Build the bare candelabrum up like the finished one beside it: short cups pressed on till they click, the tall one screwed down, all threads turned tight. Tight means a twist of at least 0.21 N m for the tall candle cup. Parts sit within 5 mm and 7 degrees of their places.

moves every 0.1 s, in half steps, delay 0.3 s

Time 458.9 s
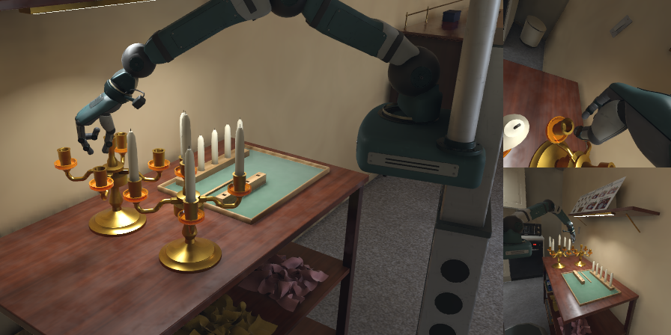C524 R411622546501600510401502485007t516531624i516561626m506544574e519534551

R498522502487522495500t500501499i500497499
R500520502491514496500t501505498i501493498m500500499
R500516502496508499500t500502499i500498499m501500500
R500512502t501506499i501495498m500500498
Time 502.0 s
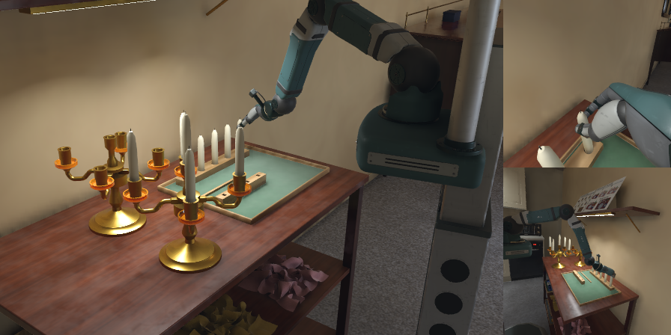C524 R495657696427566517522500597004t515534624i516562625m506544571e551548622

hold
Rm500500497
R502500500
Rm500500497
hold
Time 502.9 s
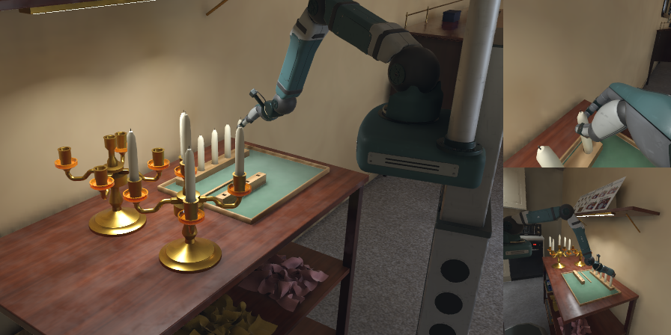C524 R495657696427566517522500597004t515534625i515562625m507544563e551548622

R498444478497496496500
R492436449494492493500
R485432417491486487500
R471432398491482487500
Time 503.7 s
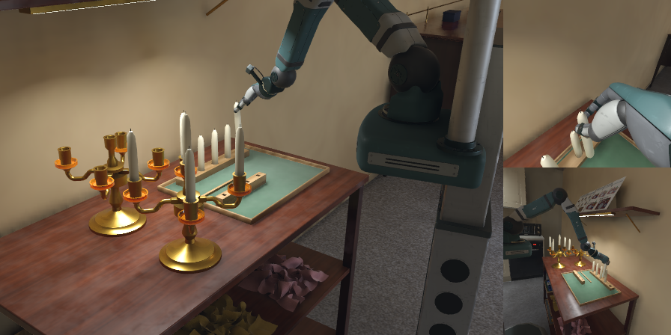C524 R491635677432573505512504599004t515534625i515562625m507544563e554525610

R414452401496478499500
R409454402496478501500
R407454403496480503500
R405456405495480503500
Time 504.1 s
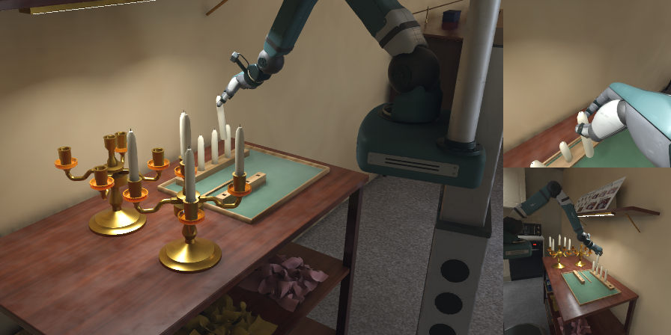C524 R474623653434575490495508599004t515534625i515562625m507544563e551513593

R405458407496480503500
R403460407496480503500
R403462407497482505500
R402464408499482504500
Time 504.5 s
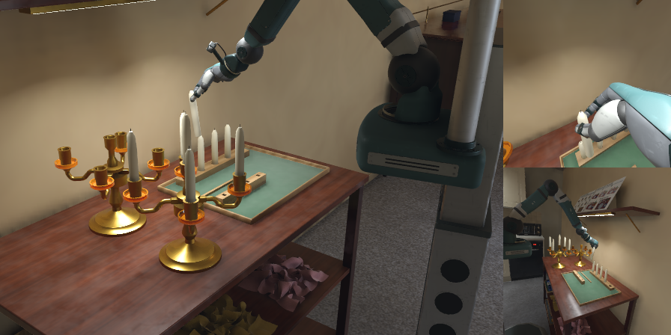C524 R455614633436573478480511597004t515534625i515562625m507544563e547510584

R402466410499480504500
R398468413499482504500
R396470413501482506500
R395474415502482508500
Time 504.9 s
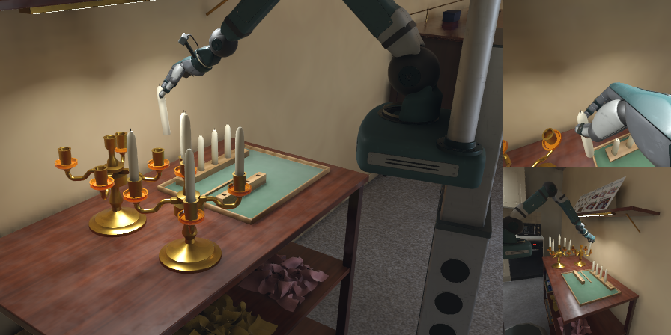C524 R437607617437572470468511594004t515534625i515562625m507544563e543511578

R393476418504482507500
R390480422504482509500
R389486425504484511500
R391494428506484511500
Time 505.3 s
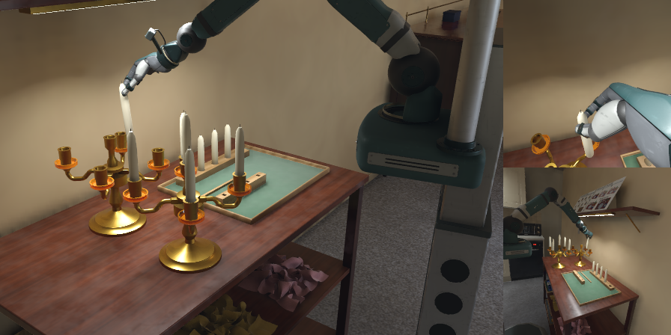C524 R411600596439570461453509588004t515534625i515562625m507544563e532519571

R399500437508484511500
R423508452506488511500
R449516470504494507500
R475512487
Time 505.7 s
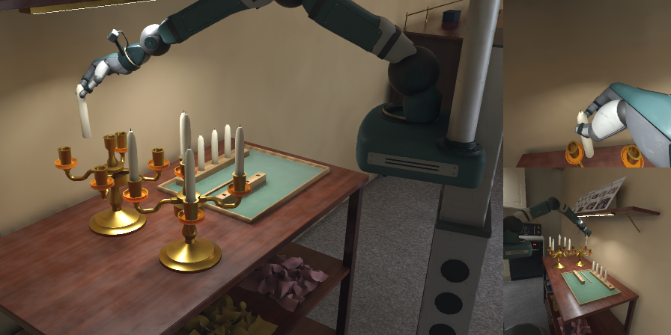C524 R389598581440568457443501582004t515534625i515562625m507544563e520535567

hold
R500500502500500502500
R502500502
hold
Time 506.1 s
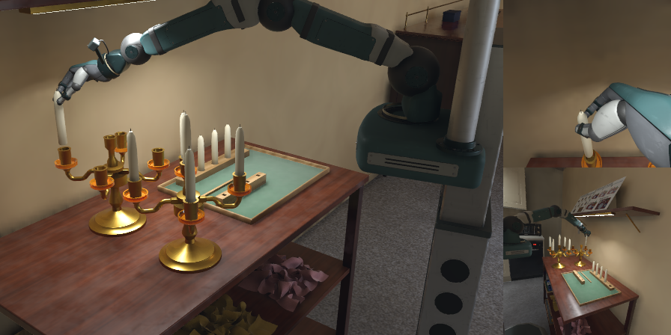C524 R381600577440566456440498580004t515534625i515562625m507544563e516543565

hold
R500504500
R500510500
R500512500
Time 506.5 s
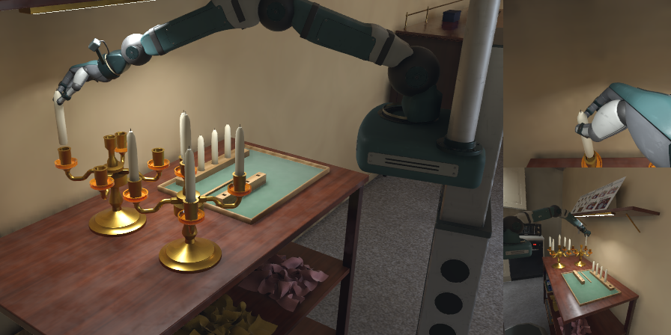C524 R382600577439566456440498580004t515534625i515562625m507544563e516543565

R502512500
R502512502
R502512502
R500512500
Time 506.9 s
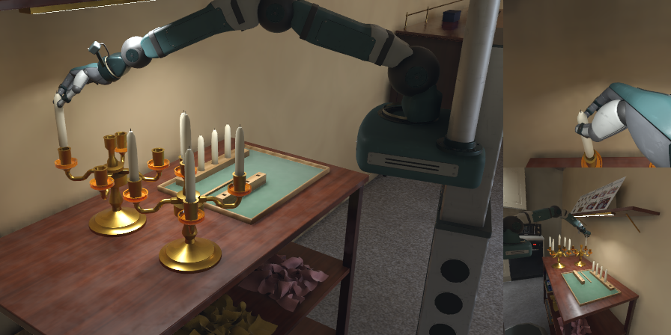C524 R382603577439566456440498580004t515534625i515562625m507544563e516544565

R500510500
R502510500
R502510500
R500512500
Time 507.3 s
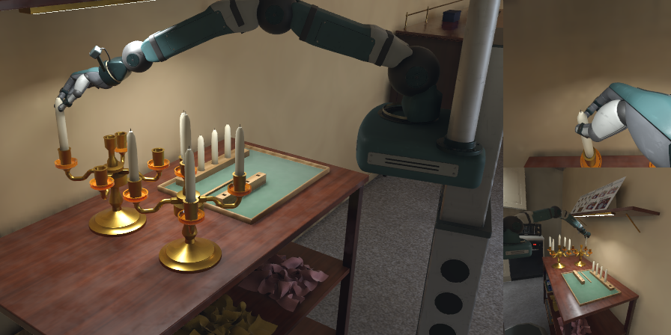C524 R382605577439566456440498580004t515534625i515562625m507544563e515545566

R500512500
R500512500
R500510500t500511497m500501500
R500510500
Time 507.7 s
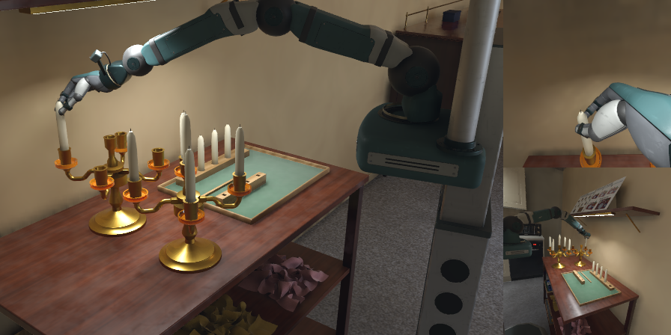C524 R382608577439566456440498580004t515534625i515562625m507544563e515546566

R500510500
hold
hold
Rt500507498i501492498
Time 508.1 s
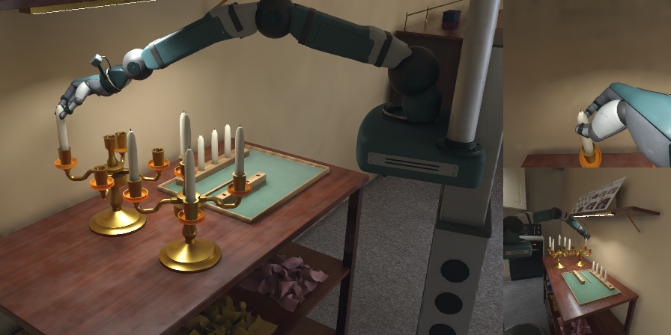C524 R382610577439566456440498580004t515534625i515562626m507545563e514547566

R500502502t500502499i500498499
Rt500499500i500501500
R500502500t500497500i500503500
Rt500494500i500505500
Rt500491500i500507500m500501504
Rt500494500i500503500m500500505
Rt500498500m500500506
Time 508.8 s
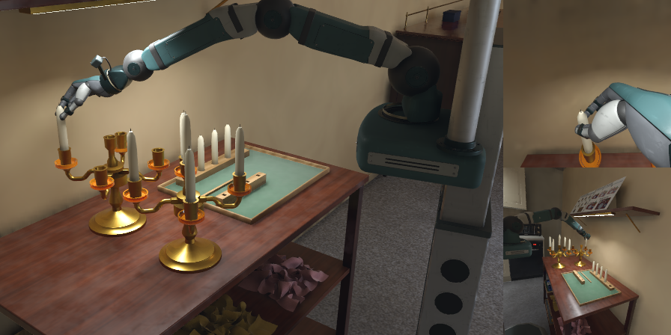C524 R382610577439566456440498580008t515532625i515565626m507545563e514547566

Rm500499504
Ri500499500m500500504
hold
hold
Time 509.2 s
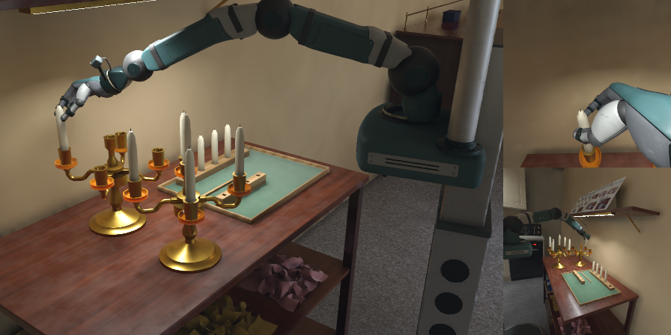C524 R382610577439566456440498580017t515525625i515569626m507545568e514547566

Rm499500502
hold
R500488502
R498472502m500499501
R498458502
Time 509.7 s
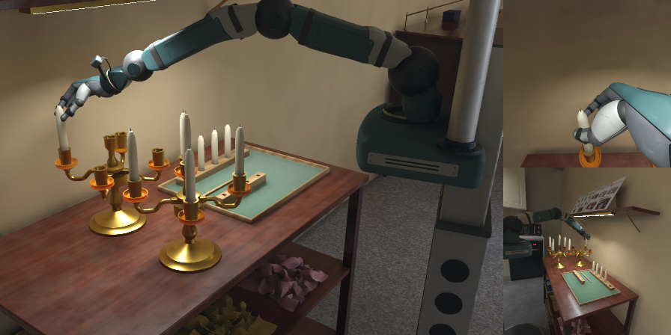C524 R382610577439566456440498580016t515526625i515568626m506545572e514547566

R499454504m500499501
R509456514504500499500
R526462527507500496500t501499500
R552480546510500490500i500501500
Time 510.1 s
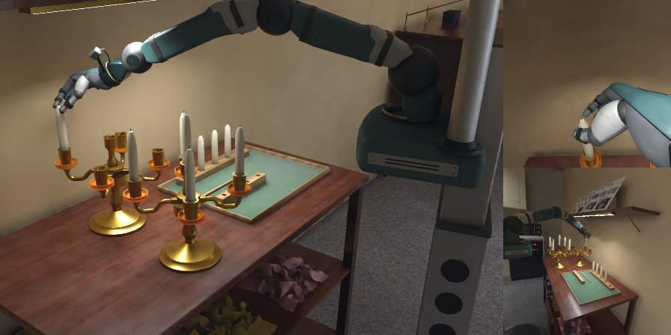C524 R382603578439566456440498580015t515526625i515568626m506543574e515544566

R575504568515500485500t500499500
R588524580519498482500
R592538581518498480500
R592546581518498480500
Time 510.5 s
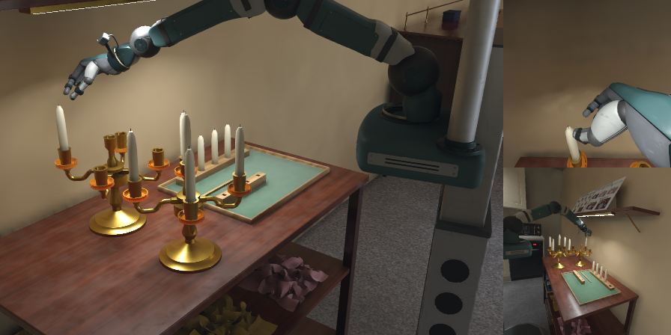C524 R389598585442572461440496580016t515525625i515569626m506543574e519536567

R592552581516498480500
R590556582516498480500
R588560580514498479500
R585562578512498479500
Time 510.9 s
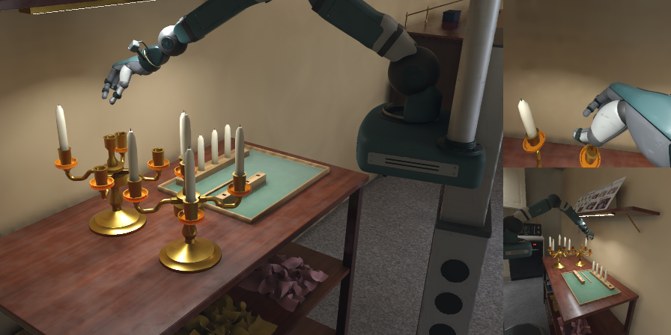C524 R412608604455584471438493578016t515525625i515569626m506543574e529524575

R585564578512498481500
R585570578511498482500
R583576577510498480500
R576580570509498482500
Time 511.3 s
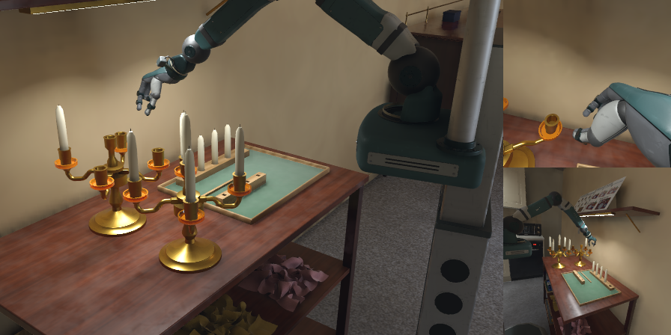C524 R429620619466592479437495577016t515525625i515569626m506543574e532523580

R568582564507500484500
R553574548504500489500
R535562530502500491500
R517540515
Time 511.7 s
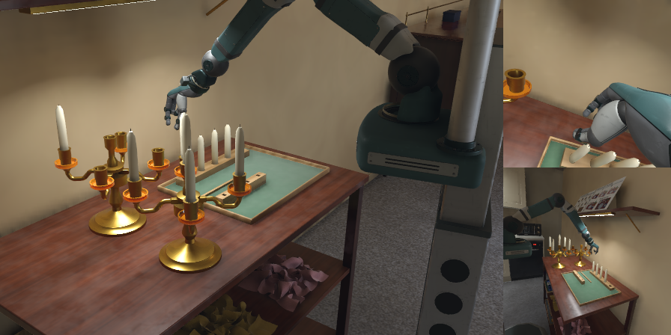C524 R448639635480597485435498576016t515525625i515569626m506543574e533528591

R506516507
hold
hold
hold
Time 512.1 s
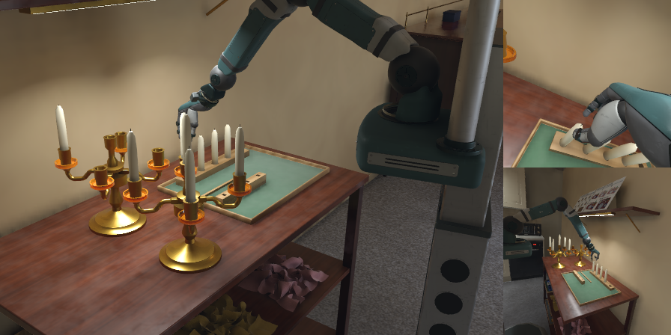C524 R452648639484598486435500576016t515525625i515569626m506543574e532532594

R500500500
R500504500
R502520500
R502536502
R502542502
R500534500
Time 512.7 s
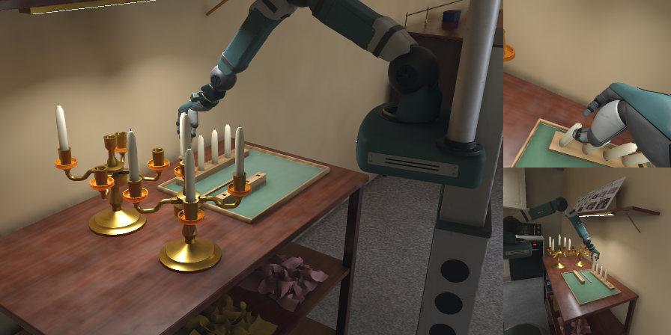C524 R452649639484598486435500576016t515525625i515569626m506543574e532534594

R502520500
hold
hold
Rt500506500i500494500
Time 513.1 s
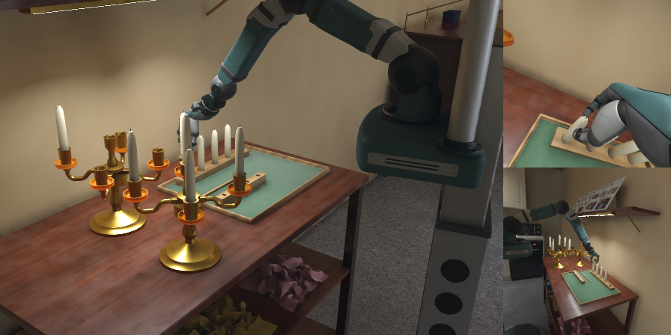C524 R453656639484598486435500576016t515525625i515569626m506543574e530538596

hold
Rt500506500i500494500
Rt500505500i500494500
Rt500505500i500494500
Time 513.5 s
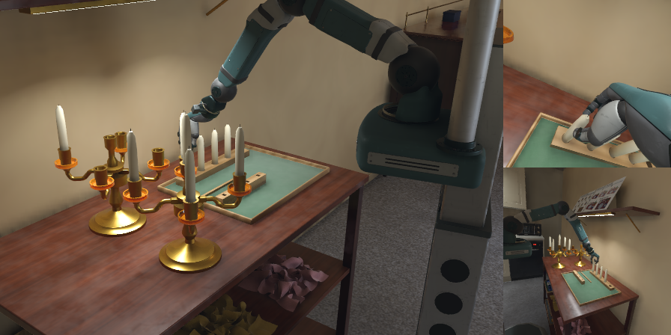C524 R453657639484598486435500576012t515528625i516567626m506543574e530538596

Rt500501499i500497499
Rt501505498i501494498
Rt501509497i502491497m500500497
Rt501512497i502490497
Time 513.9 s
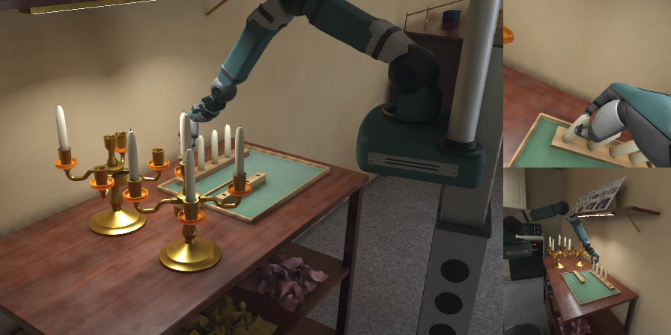C524 R453656639484598486435500576006t515531625i515561626m506543574e530538596

Rm500500497
Ri501490497m500500497
Rm500500497
Rm500500497
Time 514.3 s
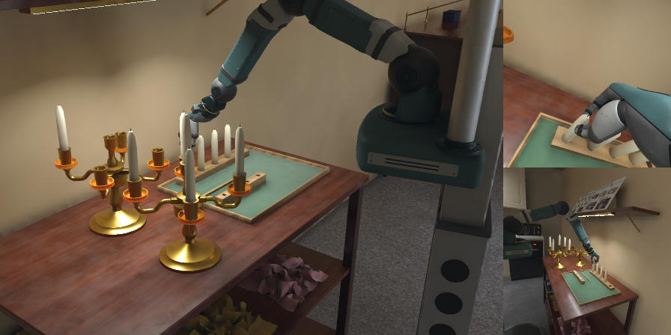C524 R453657639484598486435500576004t515533624i516560626m506543571e530538596

R500494500
R500480500i501489496m500500497
R500462498
R499450494500498500500m500500497
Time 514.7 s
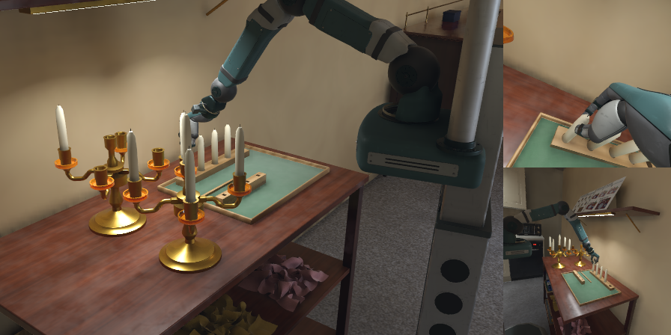C524 R453656639484598486435500576005t515533624i516561626m506544568e530538596

R494442483500496500500
R481430459500492500500m500501498
R470420433500488500500
R462416412500484500500
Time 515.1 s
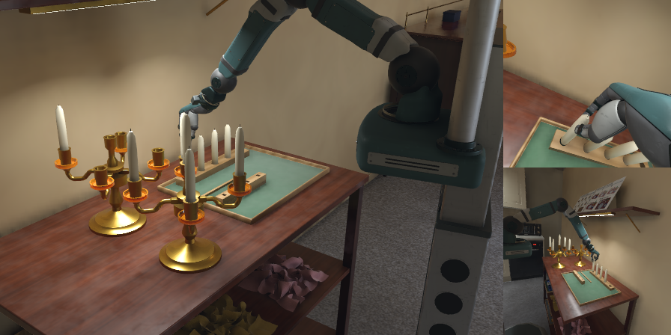C524 R453648639484598486434500576005t515532624i516560625m506544565e532533594

R458420403500482500500
R454424397500480500500
R454430393500480498500
R453432389498480500500
